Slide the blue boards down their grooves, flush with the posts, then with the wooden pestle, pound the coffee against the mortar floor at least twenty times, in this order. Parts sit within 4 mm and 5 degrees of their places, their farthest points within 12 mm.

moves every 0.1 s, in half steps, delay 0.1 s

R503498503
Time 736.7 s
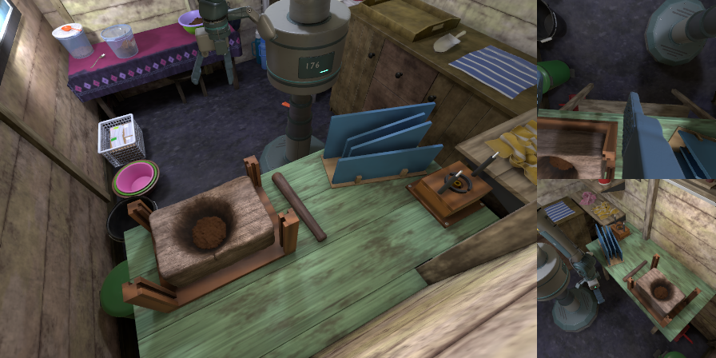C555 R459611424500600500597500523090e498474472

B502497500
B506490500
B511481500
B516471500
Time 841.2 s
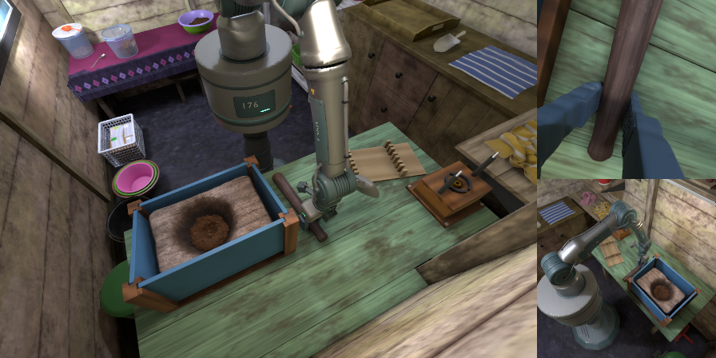C555 R525677333494599511586500551032e510531369

hold
hold
hold
R500496503
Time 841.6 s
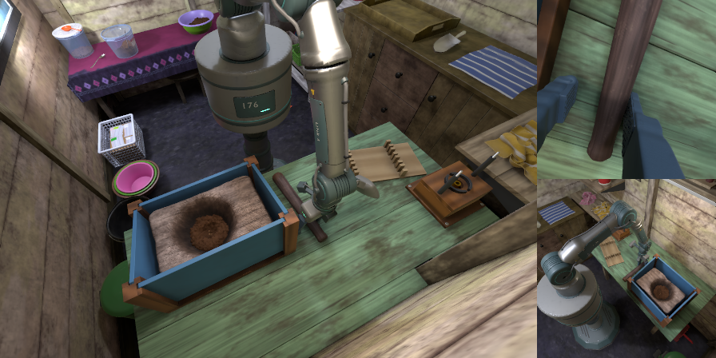C555 R525677333494599511586500551060e510531369

R501488504
R504472504
R505446506
R504424504
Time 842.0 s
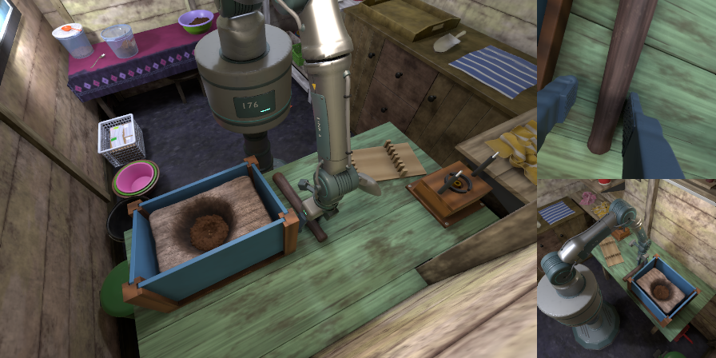C555 R526673333494599511586500551060e510529370

R503408503
R501402501
R500406500
R499416501
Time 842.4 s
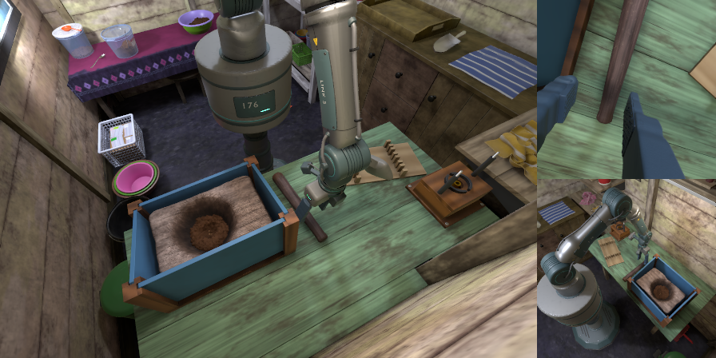C555 R527651334494599511586500551060e508510378

R498440504
R499462501
R500482500
hold
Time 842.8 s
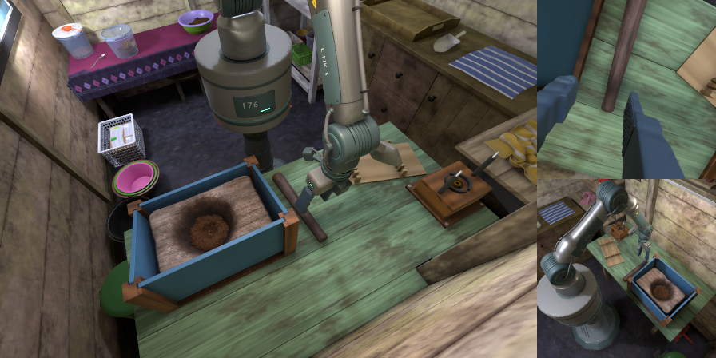C555 R527642334494599511586500551060e506505381

hold
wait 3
R494498500
hold
hold
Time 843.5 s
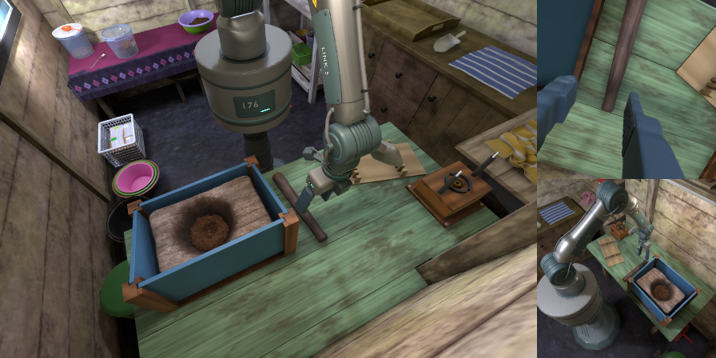C555 R527642334494599511586500551060e506505381

hold
hold
hold
hold
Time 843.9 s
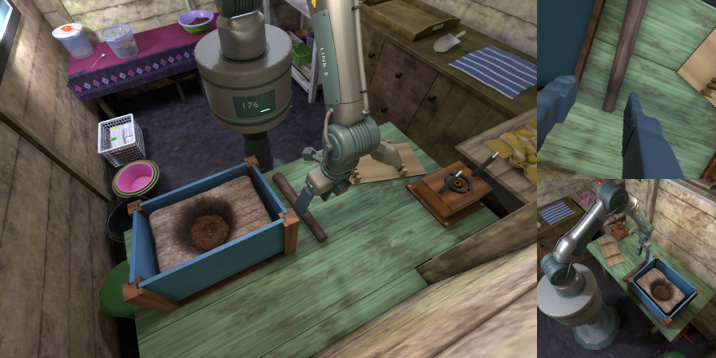C555 R527642334494599511586500551060e506505381

hold
hold
hold
hold
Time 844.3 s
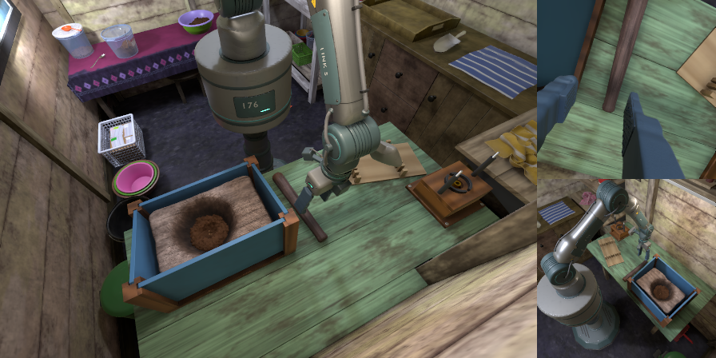C555 R527642334494599511586500551060e506505381

done
